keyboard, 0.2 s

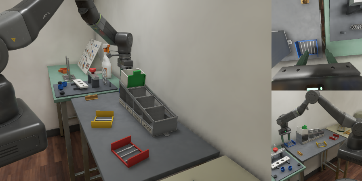R -58 309 1032, 0 100 -1, -42 1 91, 57. Base. Camera 381, 1 34 94, 100 -1 0

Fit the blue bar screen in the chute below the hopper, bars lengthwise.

> d1 f2 w1
